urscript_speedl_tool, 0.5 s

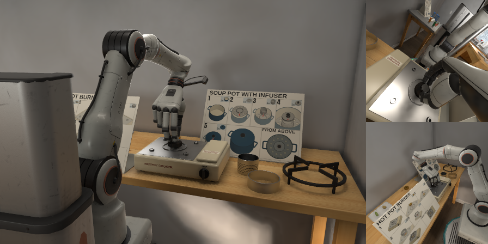R -33 329 1070, 1 100 0, -31 1 -95, 34, tips 22 39 176, 33 94 178, 9 94 178, -14 57 93, -31 56 82. Base. Camera 451, 0 25 97, 100 0 0

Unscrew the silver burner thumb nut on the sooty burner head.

speedl(in_tool([0.000, 0.000, -0.003, 0.01, -0.01, 1.40]), a=5)
rq_move(217)
set_thumb([0.000, 0.010, 0.002])
set_index([0.000, -0.019, 0.000])
set_middle([0.000, -0.020, 0.000])
set_ring([0.000, 0.000, 0.000])
set_little([0.002, -0.002, 0.004])
set_base([0.000, 0.000, 0.000])
